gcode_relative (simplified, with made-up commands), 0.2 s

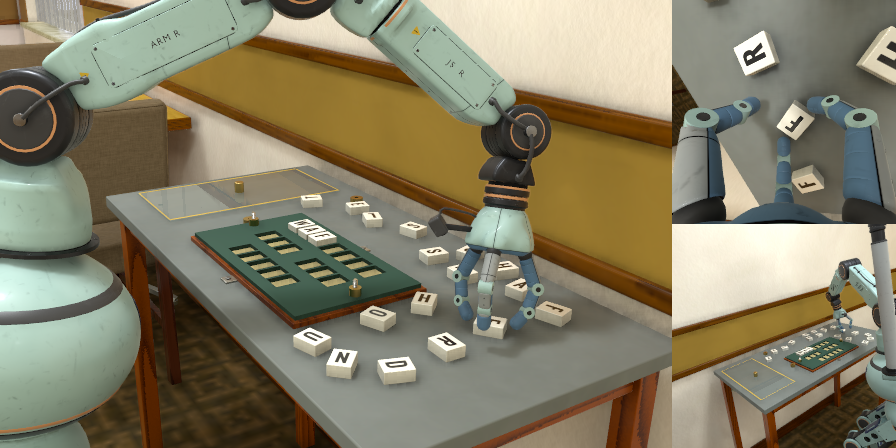R 368 -433 30, -29 -11 -95, 88 37 -31, 61, tips 0 -39 146, 33 19 147, -33 19 147. Base. Camera -435 -941 498, 66 67 -34, 71 -71 0

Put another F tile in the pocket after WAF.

G91 G1 X0.4 Y0.1 Z-4.8 A0.0 B0.0 C0.0 S41.5
M100 (thumb) 0.0 11.1 0.0
M100 (index) -10.1 -6.1 0.1
M100 (middle) 10.0 -6.1 0.1
